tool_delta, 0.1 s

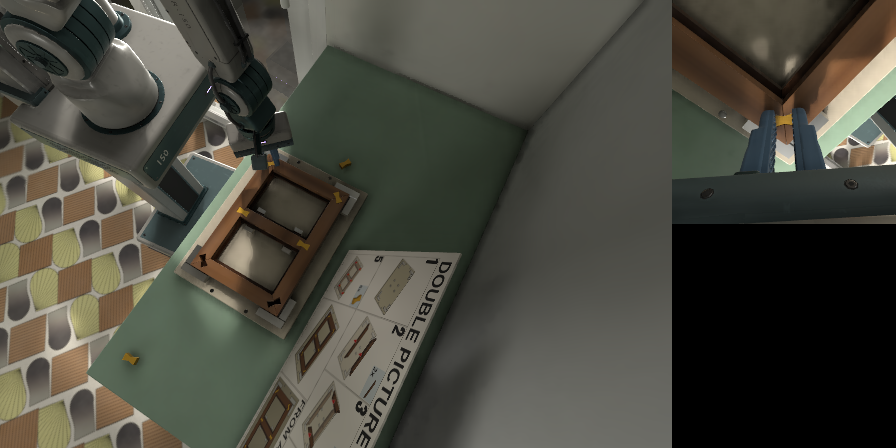R -143 636 365, 0 100 0, -97 0 -26, 13. Base. Camera 1522, -1 94 33, 100 1 0

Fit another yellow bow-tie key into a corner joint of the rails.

R502489489500500498527 B500500500
